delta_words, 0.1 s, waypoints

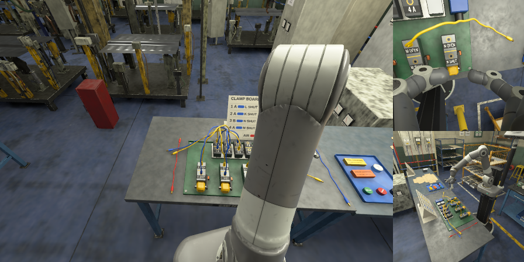R 412 635 510, 19 97 12, 96 -16 -21, 27, tips 0 -26 158, 30 125 157, 0 24 160, -30 124 158. Base. Head -13 45. Camera 904, 0 71 70, 100 0 0

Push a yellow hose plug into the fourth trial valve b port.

R right 14 down 11 near 12 tipnear 2 ccw 5 close 1t500499500i500500500m500501500r500501499 B500500501
